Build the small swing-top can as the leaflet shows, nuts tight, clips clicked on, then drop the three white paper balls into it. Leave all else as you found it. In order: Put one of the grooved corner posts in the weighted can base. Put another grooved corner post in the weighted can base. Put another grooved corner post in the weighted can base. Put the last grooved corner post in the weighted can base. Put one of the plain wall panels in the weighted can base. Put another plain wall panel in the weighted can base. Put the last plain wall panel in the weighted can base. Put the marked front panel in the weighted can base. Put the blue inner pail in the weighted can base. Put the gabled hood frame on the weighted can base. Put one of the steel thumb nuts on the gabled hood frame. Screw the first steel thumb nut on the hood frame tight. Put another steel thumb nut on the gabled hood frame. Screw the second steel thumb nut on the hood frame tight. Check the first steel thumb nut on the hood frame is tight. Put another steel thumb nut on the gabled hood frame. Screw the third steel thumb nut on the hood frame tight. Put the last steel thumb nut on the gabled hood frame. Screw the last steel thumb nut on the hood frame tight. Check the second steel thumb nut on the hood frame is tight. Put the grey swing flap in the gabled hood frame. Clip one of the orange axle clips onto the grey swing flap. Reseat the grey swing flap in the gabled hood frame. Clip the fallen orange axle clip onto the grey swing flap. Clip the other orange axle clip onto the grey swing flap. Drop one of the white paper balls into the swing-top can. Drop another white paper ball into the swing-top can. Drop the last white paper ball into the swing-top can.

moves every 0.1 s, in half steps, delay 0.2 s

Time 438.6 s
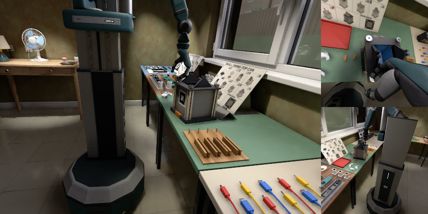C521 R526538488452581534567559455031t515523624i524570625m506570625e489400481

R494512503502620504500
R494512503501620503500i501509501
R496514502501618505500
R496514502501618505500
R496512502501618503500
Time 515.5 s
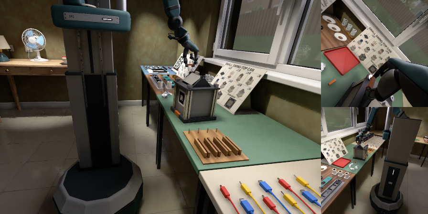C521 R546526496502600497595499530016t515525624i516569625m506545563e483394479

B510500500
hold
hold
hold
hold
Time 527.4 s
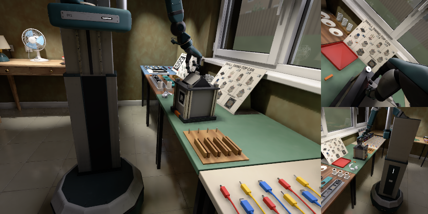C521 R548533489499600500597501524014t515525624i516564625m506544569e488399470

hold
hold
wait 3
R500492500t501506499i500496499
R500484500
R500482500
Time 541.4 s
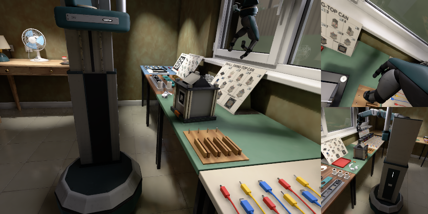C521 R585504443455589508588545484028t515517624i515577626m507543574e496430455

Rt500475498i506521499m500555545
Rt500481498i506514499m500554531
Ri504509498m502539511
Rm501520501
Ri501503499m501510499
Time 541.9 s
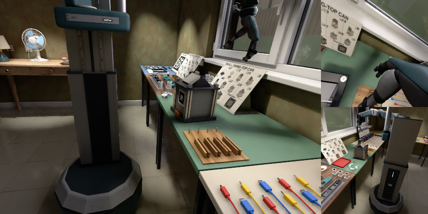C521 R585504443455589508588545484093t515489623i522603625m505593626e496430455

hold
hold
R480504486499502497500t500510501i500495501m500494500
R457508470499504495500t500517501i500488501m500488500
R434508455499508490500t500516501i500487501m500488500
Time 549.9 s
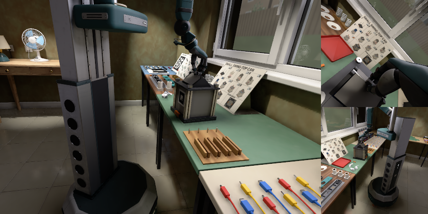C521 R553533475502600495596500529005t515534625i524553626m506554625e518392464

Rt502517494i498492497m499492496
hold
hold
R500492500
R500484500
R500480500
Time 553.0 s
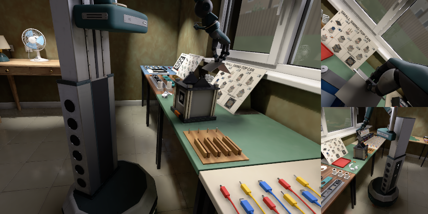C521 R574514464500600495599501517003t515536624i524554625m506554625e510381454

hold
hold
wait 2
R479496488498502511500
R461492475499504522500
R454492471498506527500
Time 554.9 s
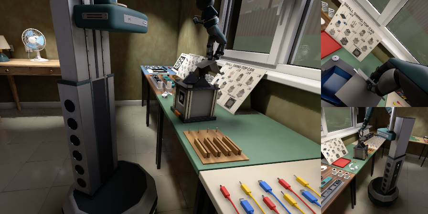C521 R563512458482598494597519513003t515536624i524554625m506554625e505376452

R451500564503482474500
R461516556504484477500
R477526535504490486500
R491528516
R498518503
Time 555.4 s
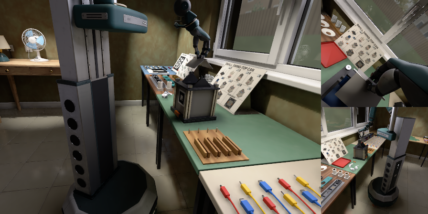C521 R552512474507600496596494529003t515536624i524554625m506554625e502375459

hold
hold
hold
hold
hold
hold
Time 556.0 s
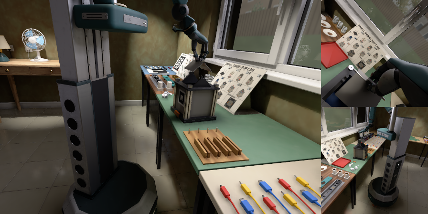C521 R552515475508600496595493529003t515536624i524554625m506554625e505378461

hold
R499524502499498502500
R501548503497496501500
R502552504
R499542502
R498524499500500500500
hold
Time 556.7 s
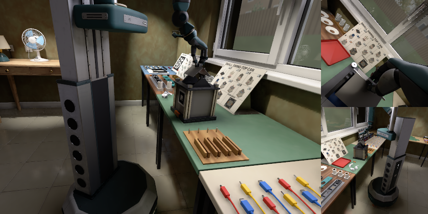C521 R552523475508600495595494531003t515536624i524554625m506554625e512385463

R500500500
hold
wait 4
R503504499500500504500
R504506500498500508500
R503508499499500506500
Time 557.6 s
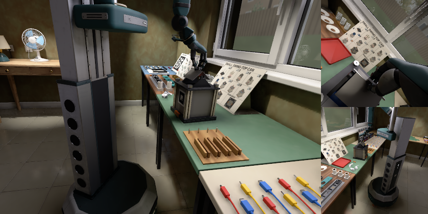C521 R552526475507600495595494531003t515536624i524554625m506554625e514388463

R500508500
R500508500
R500508500
R500508500
R500508500
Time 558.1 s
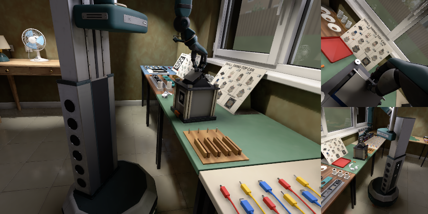C521 R552528475504600494595498531003t515536624i524554625m506554625e515389464

R500508500
R500510500
R501510498
R501508498
R500504500
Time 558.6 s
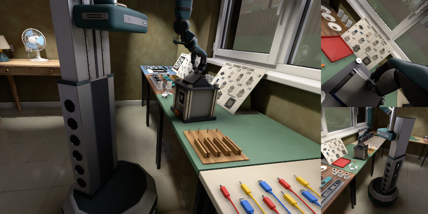C521 R552531475503600494595498531003t515536624i524554625m506554625e517391464

hold
hold
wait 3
Rt500508497i499496498m500496498
Rt501500500i500499500m500499500
Rt500498500i500502500m500502500
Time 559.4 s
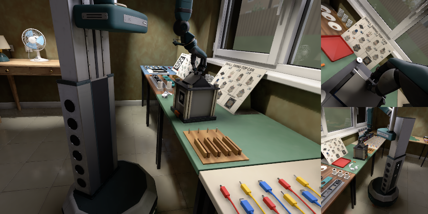C521 R552532475504600494595498531003t515536624i524554625m506554625e518392464

Rt500496500i500505500m500505500
Rt500492499i501512500m500512499
Rt500492500i500510500
Rt500496500m500507500
Ri500502500
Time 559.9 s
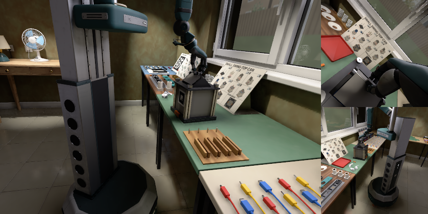C521 R552532475504600494595498531012t515531624i524559625m507559625e518392464

Rt500502500
hold
Rt500501500
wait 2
R500486500
R500470500
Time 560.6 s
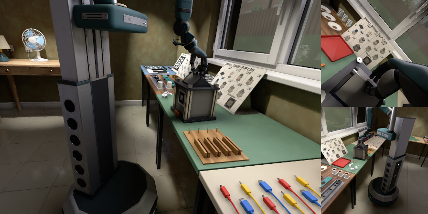C521 R552532475504600494595498531022t515528624i524566625m507566625e518392464

R499454497
R499446490499502502500t500496500i500504500m500503500
R502454464500510504500
R504468433500520507500
R506484409499526509500
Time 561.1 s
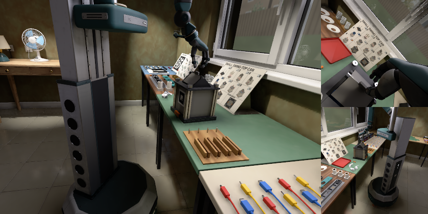C521 R552522474503600494595499530025t515527625i524567625m507567625e511384462

R506494397498530511500
R503500391500530512500
R500502389500530512500
R495502389500530512500
R489502387500532512500
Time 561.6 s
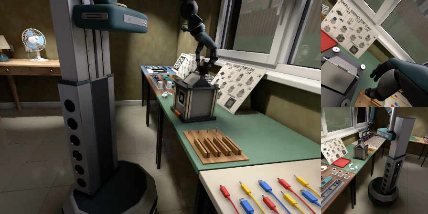C521 R553519449492600495600508504030t515524625i524570625m507569625e508379449

R482502388501532510500
R476502389503532511500
R469502390503532511500
R464502391503530511500
R458502393503530511500
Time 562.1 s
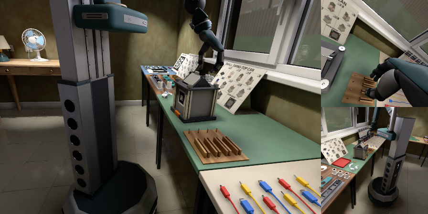C521 R548520421481598502595519475030t515524625i524570625m507569625e505378433

R452502396504532509500
R445502399506532510500
R439502402506530510500
R434502406506530510500
R429502411507532508500
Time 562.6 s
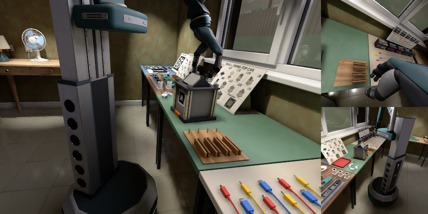C521 R536520395474596514582529450030t515524625i524570625m507569625e499379418

R424502412507532508500
R418502418508532507500
R415502423508532507500
R412502428509532508500
R406502434509532508500
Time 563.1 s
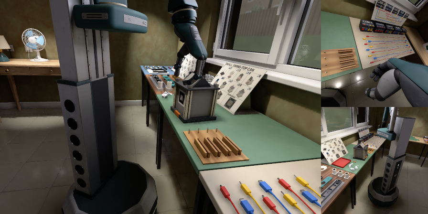C521 R519520376473592527563538433030t515524625i524570625m507569625e489380405

R403502439510532506500
R399504446510530506500
R396504452509530505500
R395502458510532503500
R394502464511532504500
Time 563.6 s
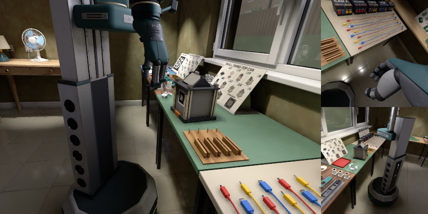C521 R492521359479587545536549421030t515524625i524570625m507569625e476381394

R393504473512532503500
R393504477511532502500
R392502484511532502500
R390502490511532502500
R390504494512532500500
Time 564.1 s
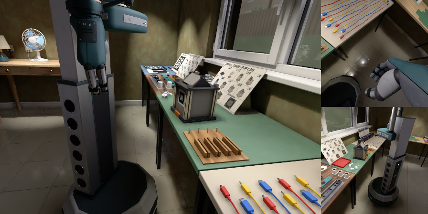C521 R464521351493581558509558419030t515524625i524570625m507569625e459384387

R394504496512532500500
R414502497507526500500
R441502498505518499500
R472502500
hold
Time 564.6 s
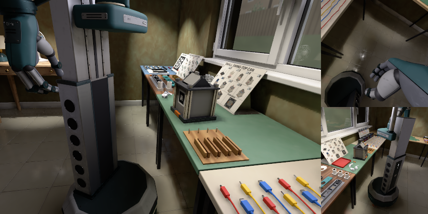C521 R438521351511575565488566426030t515524625i524570625m507569625e441387384

R501500498500500500500
hold
hold
hold
hold
hold
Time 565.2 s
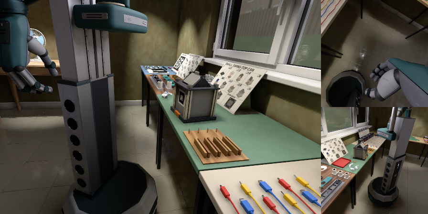C521 R436521350512575566486567427030t515524625i524570625m507569625e439388384

R526500499500496500500
R554500494500492500500
R584500491500488500500
R602502487500484500500
R608502489500482500500
R608502493502484501500
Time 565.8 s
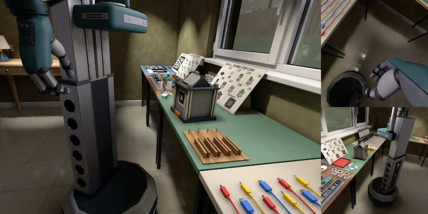C521 R450521349507575566491567426030t515524625i524570625m507569625e446388383

R608500500500486500500
R608500505499484502500
R607500511499484502500
R605502514499484502500
R604502521499486502500
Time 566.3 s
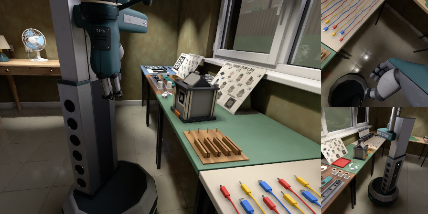C521 R480522349495574567503567426030t515524625i524570625m507569625e464390383

R604502528499486502500
R603500534499484502500
R600500539499484502500
R597500544499486502500
R593502551499486502500
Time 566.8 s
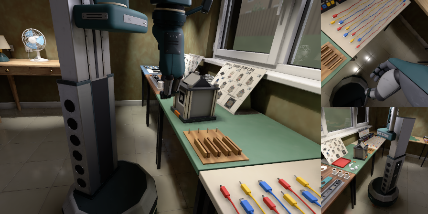C521 R508522356485574565513567427030t515524625i524570625m507569625e482392387

R591502555500486500500
R588500560498486499500
R585500565498486499500
R581500568500486500500
R578500573499486502500
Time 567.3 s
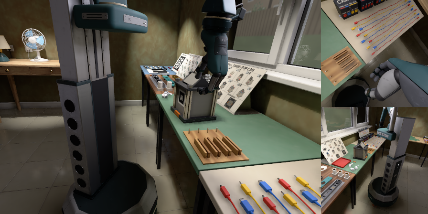C521 R531522370476575562522567429030t515524625i524570625m507569625e498394396

R575500578500484500500
R568500581500484500500
R565502584500486500500
R561500586498488499500
R556500590498486499500
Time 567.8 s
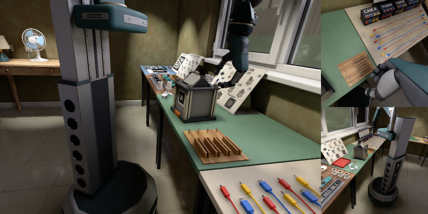C521 R554522393466575557532566433030t515524625i524570625m507569625e511396409

R552500595500486500500
R549502595499486502500
R547502594500486500500
R546500592498488499500
R538498575500490500500
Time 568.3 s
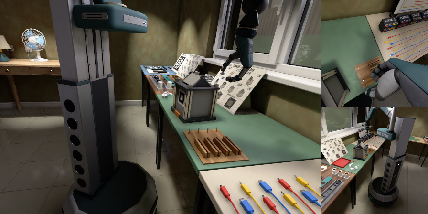C521 R568523416459575552540566436030t515524625i524570625m507569625e519398424

R525500553500494500500
R513500526500498500500
hold
hold
hold
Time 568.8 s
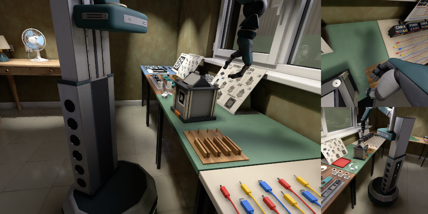C521 R576523434455575548545566439030t515524625i524570625m507569625e524400435

R500500500
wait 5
R493500524500492500500
R484500551500484500500
R476500581500478500500
R471500599500472500500
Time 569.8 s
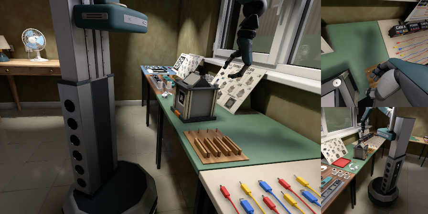C521 R576523434454575548545566440030t515524625i524570625m507569625e524400436

R469498605500468500500
R467498605500468500500
R465500604500468500500
R464500602500468500500
R458500600500468500500
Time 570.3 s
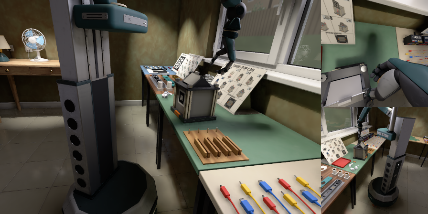C521 R567523461443575534560566455030t515524625i524570625m507569625e522395451

R453498597500466500500
R446498593500466500500
R441498590500466500500
R435500587500466500500
R431500583500466500500
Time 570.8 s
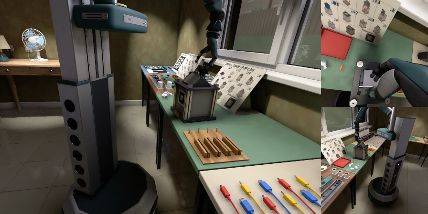C521 R555523488435575514571566476030t515524625i524570625m507569625e517393469

R427498578500464500500
R424498576500464500500
R418500570500464500500
R414500565500464500500
R412500560500464500500
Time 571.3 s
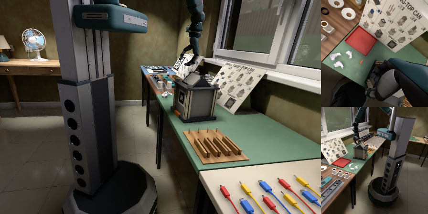C521 R535522511434575492575566502030t515524625i524570625m507569625e507390484

R409498554500464500500
R405498549500464500500
R405500544500462500500
R405500537500462500500
R405498533500464500500
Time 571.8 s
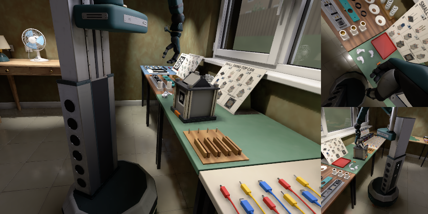C521 R510522527440575471569566528030t515524625i524570625m507569625e494387497

R406498531500464500500
R409500526500464500500
R428500521500472500500
R450500515500480500500
R475500507
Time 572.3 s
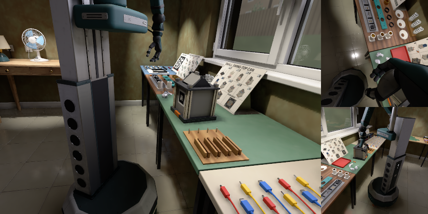C521 R484522535454575452555567551030t515524625i524570625m507569625e477386506

R495500501500498500500
hold
hold
hold
hold
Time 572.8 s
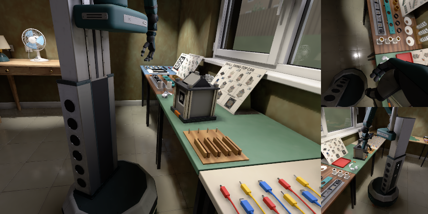C521 R477522537459575448550567556030t515524625i524570625m507569625e473386508

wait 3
R508496507506504497500
R515492513513510494500
R524490518518518492500
R530490524524522491500
R532488525527524490500
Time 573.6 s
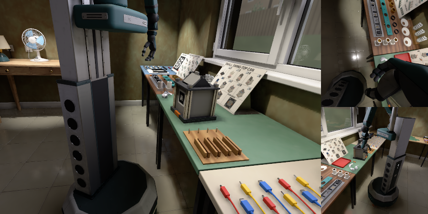C521 R478522539459577451552564557030t515524625i524570625m507569625e473384506

R532488525528524491500
R532490525528524491500
R532490528528522491500
R532490528530522492500
R533490526530522492500
